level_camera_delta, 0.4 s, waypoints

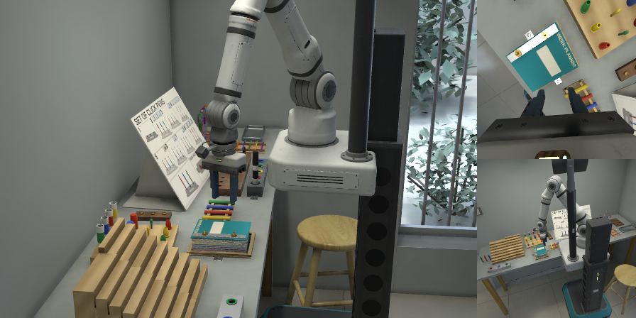R -40 636 1583, 0 100 -1, -85 1 53, 46. Base. Camera 1531, 0 32 95, 100 0 0

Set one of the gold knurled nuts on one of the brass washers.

R459457636501530500520
